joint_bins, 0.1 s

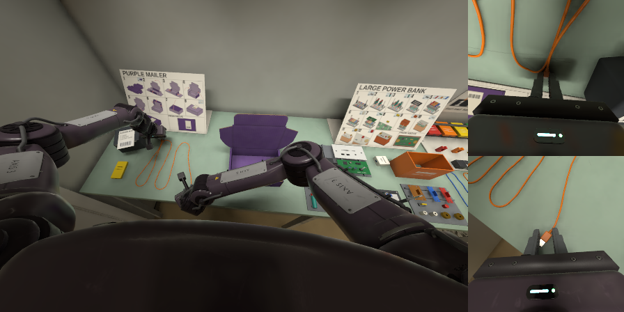R joints 62 -12 -117 82 -32 -52 123, 341 235 19, 47 39 -79, 64 -77 0, 24. L joints 70 51 -102 57 -41 -3 -71, 609 456 16, 34 7 -94, -19 98 1, 10. Torso joints 820. Base. Head 6 58. Camera 124 11 696, 52 5 -85, 10 -100 0

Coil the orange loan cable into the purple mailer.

128 131 138 134 116 123 130 0 132 136 130 139 123 126 130 0 128 128 128 128 128 128
